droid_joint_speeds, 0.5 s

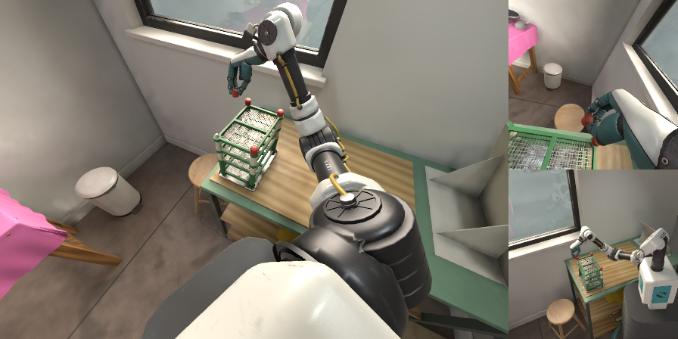R joints 47 46 104 64 -103 16, 525 -372 285, -3 24 -97, 99 14 1, 0, tips 13 40 122, 28 64 128, 7 45 121, -10 43 56, -22 42 51. Torso joints 308. Base. Head -40 52. Camera 80 -54 598, 42 -40 -81, -64 -77 4

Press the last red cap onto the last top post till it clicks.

[-0.24, -0.15, 0.71, 0.14, -0.14, 0.32, 1.00, -0.003, -0.002, 0.001, 0.000, 0.000, 0.000, 0.000, 0.000, 0.000, 0.000, 0.000, 0.000, 0.000, 0.000, 0.000, 0.000, 0.000, 0.000, 0.000, 0.00, 0.00]
